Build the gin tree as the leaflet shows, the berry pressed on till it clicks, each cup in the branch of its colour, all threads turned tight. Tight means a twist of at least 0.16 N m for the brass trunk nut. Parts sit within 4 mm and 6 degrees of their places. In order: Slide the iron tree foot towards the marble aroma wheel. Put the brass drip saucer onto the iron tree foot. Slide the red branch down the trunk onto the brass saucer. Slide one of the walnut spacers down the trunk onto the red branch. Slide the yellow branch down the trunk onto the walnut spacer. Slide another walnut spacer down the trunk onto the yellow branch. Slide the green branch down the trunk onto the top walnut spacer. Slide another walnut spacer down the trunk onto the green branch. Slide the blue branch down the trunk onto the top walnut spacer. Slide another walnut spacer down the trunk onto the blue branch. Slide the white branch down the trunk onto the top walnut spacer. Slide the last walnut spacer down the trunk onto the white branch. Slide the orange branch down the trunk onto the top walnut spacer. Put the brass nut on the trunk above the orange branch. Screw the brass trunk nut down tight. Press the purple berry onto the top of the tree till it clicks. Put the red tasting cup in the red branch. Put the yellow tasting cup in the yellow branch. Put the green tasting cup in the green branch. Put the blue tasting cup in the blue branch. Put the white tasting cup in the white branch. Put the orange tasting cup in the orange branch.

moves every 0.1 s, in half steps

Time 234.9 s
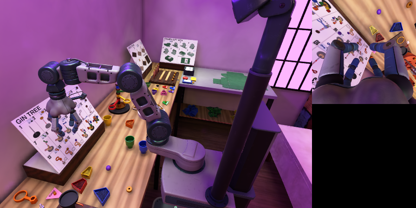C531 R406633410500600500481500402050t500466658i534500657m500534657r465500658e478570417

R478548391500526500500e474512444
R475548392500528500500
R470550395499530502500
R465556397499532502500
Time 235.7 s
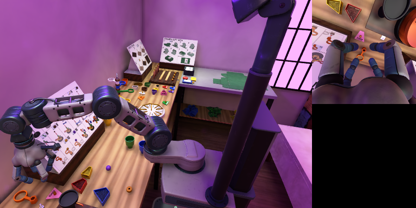C531 R390658370501600501436501423050t500466658i534500657m500534657r465500658e458586391

R428588481499546502500
R431582495499542502500
R446562506499532502500
R465540507498520504500
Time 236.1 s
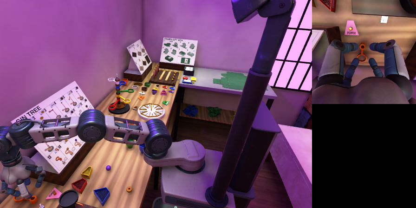C531 R377675367501600500416501445050t500466658i534500657m500534657r465500658e446607385

R481518505498510504500
hold
R497500501
R499500502
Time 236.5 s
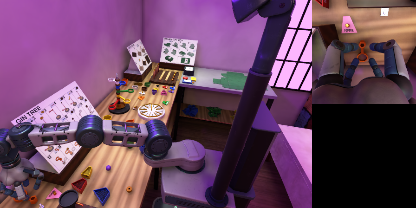C531 R374677368500600500414500449050t500466658i534500657m500534657r465500658e444612385

hold
R499506502t500503499i497500499m500497499r504500499
R501516503t500507498i491500497m500490497r510500497
R505534504t500503499i496500499m500496499r505500499
